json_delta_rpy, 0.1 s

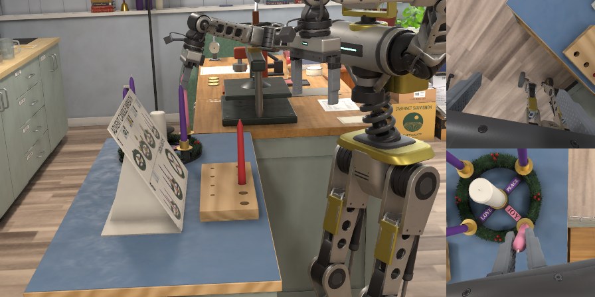R 359 -529 1071, 30 -9 -95, -30 -95 0, 15. L 457 306 1204, 0 0 -100, 0 -100 0, 110. Base. Camera 1261 1358 1507, -46 -83 -30, -87 49 -4

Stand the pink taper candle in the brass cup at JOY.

{"right": {"position": {"x": -0.1, "y": 0.1, "z": -0.6}, "grip": 0.35}}
